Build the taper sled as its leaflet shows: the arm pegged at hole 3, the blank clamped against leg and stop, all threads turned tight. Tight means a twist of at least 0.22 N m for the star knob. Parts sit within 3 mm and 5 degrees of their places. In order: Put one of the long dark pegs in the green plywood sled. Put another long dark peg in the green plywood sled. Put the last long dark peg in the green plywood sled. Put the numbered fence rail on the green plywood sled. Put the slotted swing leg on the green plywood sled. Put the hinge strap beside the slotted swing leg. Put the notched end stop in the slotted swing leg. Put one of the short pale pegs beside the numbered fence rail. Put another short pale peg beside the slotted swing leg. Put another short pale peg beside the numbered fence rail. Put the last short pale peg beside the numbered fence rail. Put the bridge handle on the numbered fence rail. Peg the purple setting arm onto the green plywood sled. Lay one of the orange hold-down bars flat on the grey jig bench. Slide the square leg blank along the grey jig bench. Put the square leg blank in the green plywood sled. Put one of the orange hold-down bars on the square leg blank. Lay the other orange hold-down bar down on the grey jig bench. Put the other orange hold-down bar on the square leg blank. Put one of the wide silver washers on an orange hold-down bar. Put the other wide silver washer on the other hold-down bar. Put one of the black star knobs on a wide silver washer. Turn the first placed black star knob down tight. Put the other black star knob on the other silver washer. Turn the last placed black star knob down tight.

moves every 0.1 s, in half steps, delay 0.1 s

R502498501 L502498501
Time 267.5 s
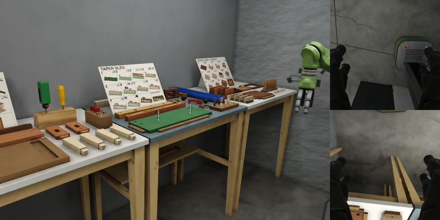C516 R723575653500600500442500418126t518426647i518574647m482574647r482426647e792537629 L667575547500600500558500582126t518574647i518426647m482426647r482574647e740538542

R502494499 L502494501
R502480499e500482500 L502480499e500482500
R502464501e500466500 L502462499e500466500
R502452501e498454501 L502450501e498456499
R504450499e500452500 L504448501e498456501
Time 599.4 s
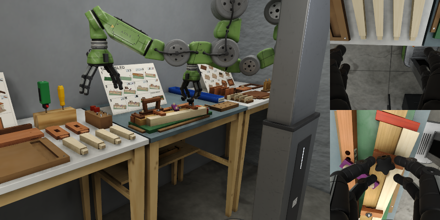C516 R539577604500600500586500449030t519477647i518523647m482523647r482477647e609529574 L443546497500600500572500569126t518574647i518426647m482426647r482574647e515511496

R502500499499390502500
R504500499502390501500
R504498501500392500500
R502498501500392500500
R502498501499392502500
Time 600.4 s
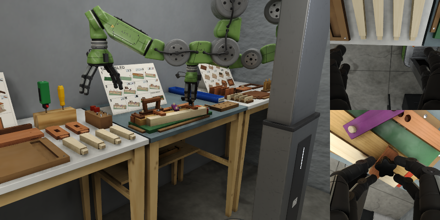C516 R539580604500600500523500597030t519477647i518523647m482523647r482477647e610522573 L443546497500600500572500569126t518574647i518426647m482426647r482574647e515511496

R504500501500498500500
hold
R502498499
Rt500502500i500498500m500498500r500502500
Rt500507500i500493500m500493500r500508500
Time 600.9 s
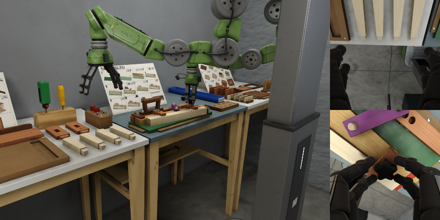C516 R539582604500600499519501598030t519477647i518523647m482523647r482477647e610522573 L443546497500600500572500569126t518574647i518426647m482426647r482574647e515511496

Rt500506500i500495500m500495500r500506500
Rt500503499i500494498m500493498r500507498
Rt500505497i500489496m500487495r500512495
Rt500509495i500484493m500480492r500518492
Rm500481492r500517492
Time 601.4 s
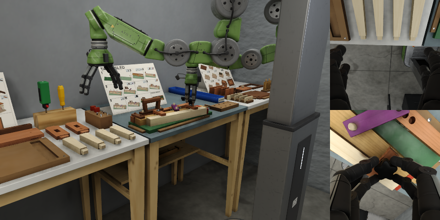C516 R539582604500600499519501598015t519484645i518515645m482520647r482482647e610522573 L443546497500600500572500569126t518574647i518426647m482426647r482574647e515511496

Ri500489495
R502498499500504500500t500503499
R502498499500536500500m500483493
R502496499500578500500
R502496499500600500500
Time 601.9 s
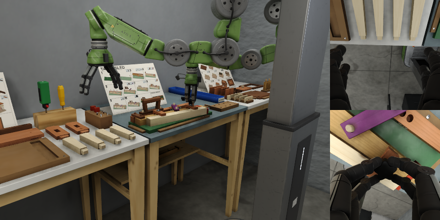C516 R539582604500600499530500595008t519488643i518512644m482518646r482483646e610523573 L443546497500600500572500569126t518574647i518426647m482426647r482574647e515511496

R502498499502604501500
R502498499502606501500
R502496499500606500500
R502496499500606500500
R502498499500604500500t500504498i500491496
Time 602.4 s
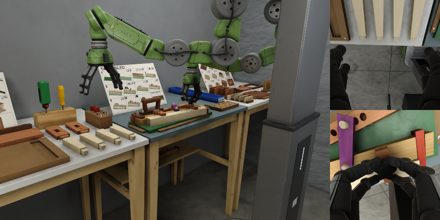C516 R539582604500600500593500537008t519488643i518512644m482518646r482483646e610527573 L443546497500600500572500569126t518574647i518426647m482426647r482574647e515511496

R502498499500606500500
R502496499500606500500
R502498499500604500500m500484494
R502498499500604500500
R502496499500604500500
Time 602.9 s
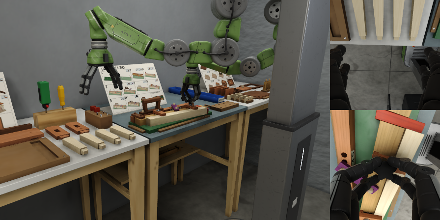C516 R539582604500600500575500434008t519488643i518512644m482518646r482483646e609532573 L443546497500600500572500569126t518574647i518426647m482426647r482574647e515511496

R502498499500606500500
R502498499500606500500
R502496499500606500500
R502496499500606500500m500485494
R502498499500604500500
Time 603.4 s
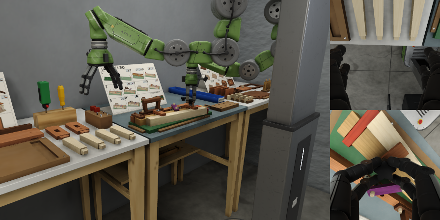C516 R539582604500600501484501401008t519488643i518511644m482517645r482482646e608536574 L443546497500600500572500569126t518574647i518426647m482426647r482574647e515511496

R502498499500604500500
R502496499500606500500
R502496499498606499500
R502498499500606500500
R503498497500606500500
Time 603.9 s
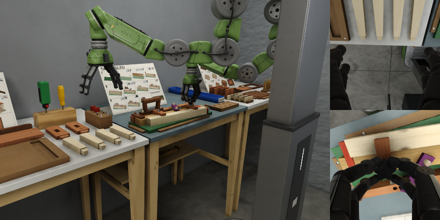C516 R539582604501600500408501460008t519487643i518511644m482517645r482482646e607539574 L443546497500600500572500569126t518574647i518426647m482426647r482574647e515511496

R503496497499604502500i500492497
R502498499499604502500
R502498499500606500500
R503496497500606500500t499505498
R501496498500602500500
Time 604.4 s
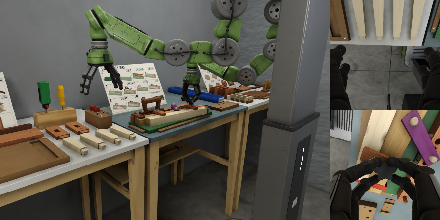C516 R539582604500600500417500556008t519488643i518511644m482518645r482483646e606543575 L443546497500600500572500569126t518574647i518426647m482426647r482574647e515511496

R501498498500568500500
R501496498500528500500t500505498i500492496
hold
hold
R502498499500500500500
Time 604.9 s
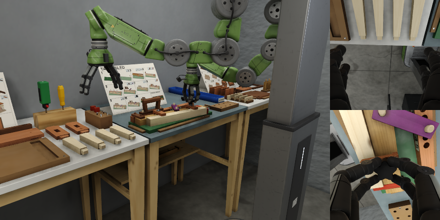C516 R539582604501600499456501590008t518488643i518512644m482518646r482483645e606544575 L443546497500600500572500569126t518574647i518426647m482426647r482574647e515511496

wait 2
Rm500484494
Rt500503499i500494498m500489496r500512496
Rt500501500i500498499m500497499r500503499
Rt500499500i500501500m500501500r500499500
Rt500499500i500501500m500501500r500499500
Rt500498500i500502500m500501500r500498500
Rt500497500i500502500m500501500r500498500
Rt500498500m500501500
hold
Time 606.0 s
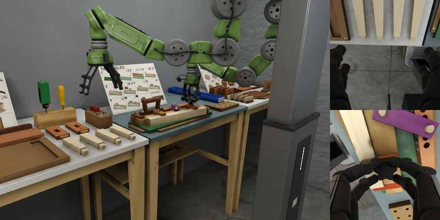C516 R539582604501600499456501590012t518486643i518514644m482521646r482480646e606544575 L443546497500600500572500569126t518574647i518426647m482426647r482574647e515511496

R502496501500496500500
R502480501501484502500
R502468499501464502500
R504476499500432500500m500499500
R504492501500404500500t500498501i500503501m500499500
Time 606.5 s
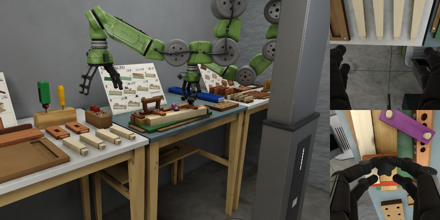C516 R539578604500600500438500579015t518485643i518515644m482522646r482479646e606543575 L443546497500600500572500569126t518574647i518426647m482426647r482574647e515511496

R502498501500394500500t500495502i500505501m500501500r500499500
R502500501500392500500t500494503i500506502
R502500501500390500500i500505502
R504500499500392500500t500497501
R504498499500392500500
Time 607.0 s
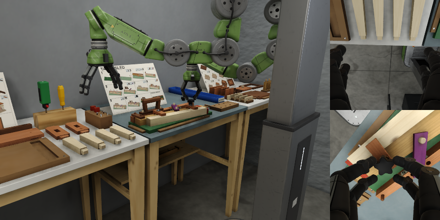C516 R539578604500600500401500489027t518479646i518521646m482522646r482478646e606539575 L443546497500600500572500569126t518574647i518426647m482426647r482574647e515511496

R502498499500392500500i500501500r500499501
R502498499500392500500
R502498501500392500500
R504500501500392500500
R504500501500392500500
